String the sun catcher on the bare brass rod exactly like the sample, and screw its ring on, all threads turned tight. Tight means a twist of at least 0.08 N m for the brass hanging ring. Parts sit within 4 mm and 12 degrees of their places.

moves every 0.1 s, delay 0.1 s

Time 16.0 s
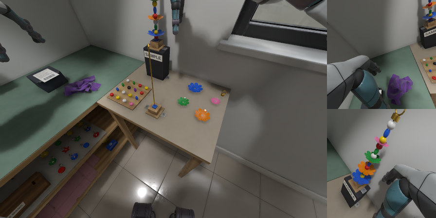C553 R516533382501600499511501599119t521486652i530630654m506630655e611516307 L379541351500600500489500401119t521513652i530370654m506370654e333554244 E506553

hold
R499500495
R499500487
R498500476
R496500465
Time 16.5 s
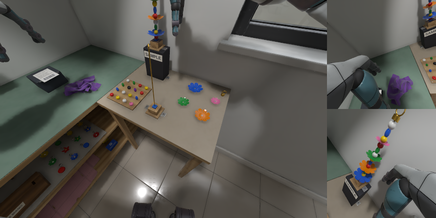C553 R515533376501600500511500599119t521486652i530630654m506630655e613516306 L379541351500600500489500401119t521513652i530370654m506370654e333554244 E506553

R495500460e508498495
R495500459e509490493
R496500465e509481491 Le500501500
R497500475e507482493
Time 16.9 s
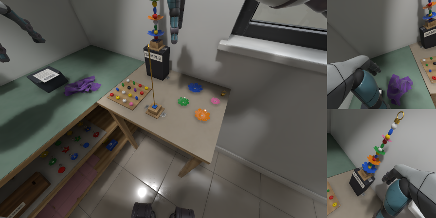C553 R513533362501600500511500599119t521486652i530630654m506630655e616515304 L379541352500600500489500401119t521513652i530370654m506370654e333554244 E506553

R498500486
hold
hold
hold
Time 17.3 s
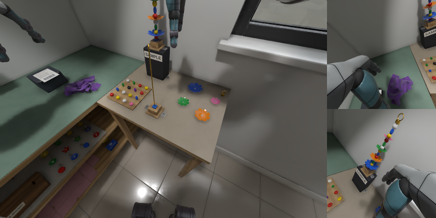C553 R513533356501600500511500599119t521486652i530630654m506630655e618510302 L379541352500600500489500401119t521513652i530370654m506370654e333554245 E506553

hold
B500501499
B499505495
B498510490
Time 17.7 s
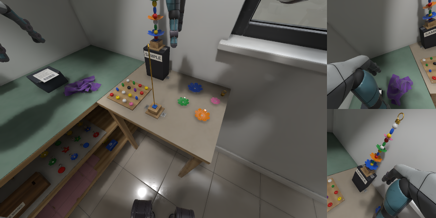C553 R513533356501600500511500599119t521486652i530630654m506630655e617510302 L379541352500600500489500401119t521513652i530370654m506370654e332554244 E506553

B498515485
B497520480
B496524476
R499500500 B496528472
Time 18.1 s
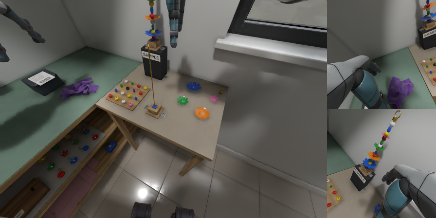C553 R513533356501600499511500599119t521486652i530630654m506630655e618510303 L379541351500600500489500401119t521513652i530370654m506370654e333554243 E506553

B496531470
B495533467
B495535465
B495537463
